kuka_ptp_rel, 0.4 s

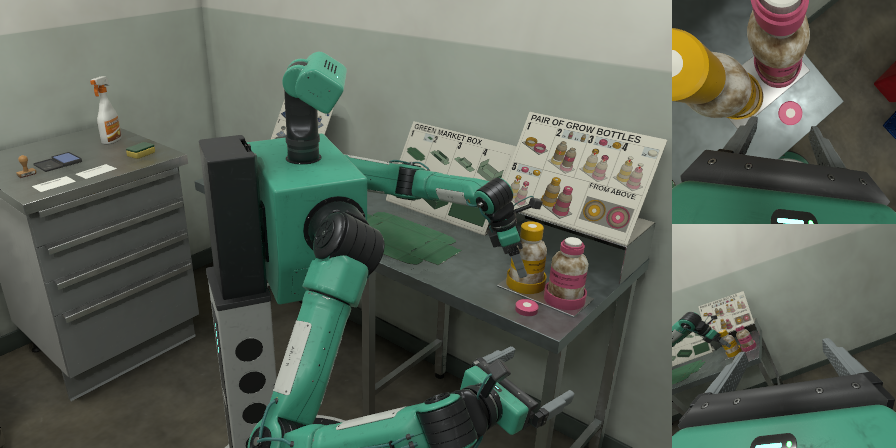R joints -36 27 82 117 122 -72 136, 273 -617 265, 94 32 -7, 31 -94 -12, 110. L joints 70 10 -73 97 -128 93 56, 591 -83 128, 36 -14 -92, -38 -93 0, 76. Torso joints 605. Base. Camera -286 -1327 968, 27 86 -44, 95 -31 -2

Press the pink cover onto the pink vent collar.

L: PTP_REL {A1 -4.25, A2 -1.93, A3 -4.29, A4 -5.42, A5 -5.62, A6 -7.39, A7 -1.25}
